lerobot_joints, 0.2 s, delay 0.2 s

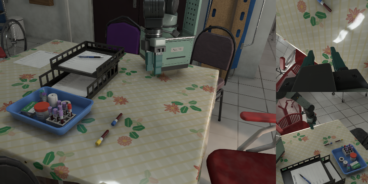R joints -40 35 18 109 -10 29 60, 271 386 956, 1 18 -98, 6 -98 -18, 50. Camera 663 1093 1316, -37 -78 -50, -92 40 5
{"j1.pos": -40.4, "j2.pos": 35.4, "j3.pos": 18.3, "j4.pos": 108.8, "j5.pos": -10.4, "j6.pos": 28.5, "j7.pos": 59.8, "grip.pos": 53}

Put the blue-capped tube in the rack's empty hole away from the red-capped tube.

{"j1.pos": -40.4, "j2.pos": 43.8, "j3.pos": 14.4, "j4.pos": 104.5, "j5.pos": -21.0, "j6.pos": 21.9, "j7.pos": 49.1, "grip.pos": 53}
